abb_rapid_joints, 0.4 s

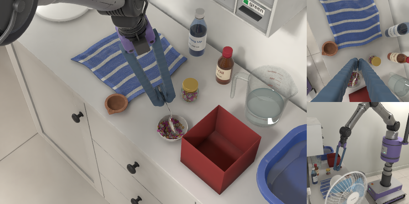R joints -15 54 82 -15 34 -34, 913 176 71, 22 -10 -97, 85 -46 24, 0. Torso joints 237. Camera 293 -381 1191, 42 40 -81, 68 -74 -1
MoveAbsJ [-15.2,54.4,81.6,-15.4,34.2,-34.4], vmax, fine, tool0;
g_MoveTo 0.1;
Set_torso [236.6];

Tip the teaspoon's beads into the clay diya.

MoveAbsJ [-19.8,52.9,89.6,-43.5,27.9,-1.7], vmax, fine, tool0;
